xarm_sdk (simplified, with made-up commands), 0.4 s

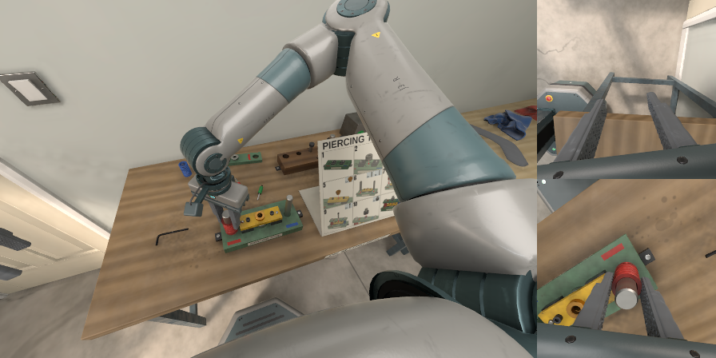R 403 13 941, 1 0 -100, 64 77 0, 39. L 421 481 990, 0 0 -100, 98 21 0, 60. Base. Head -17 48. Camera 129 -20 1409, 63 -20 -75, -30 -96 0
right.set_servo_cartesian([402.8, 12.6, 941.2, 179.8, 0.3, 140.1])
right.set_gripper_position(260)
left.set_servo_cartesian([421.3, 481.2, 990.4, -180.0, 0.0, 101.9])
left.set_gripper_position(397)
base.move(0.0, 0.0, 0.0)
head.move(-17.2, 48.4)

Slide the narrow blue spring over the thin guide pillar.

right.set_servo_cartesian([403.4, 12.7, 941.4, 179.8, 0.3, 140.1])
right.set_gripper_position(393)
left.set_servo_cartesian([421.6, 481.2, 990.4, -179.9, -0.1, 101.9])
base.move(-0.1, 0.1, 0.0)
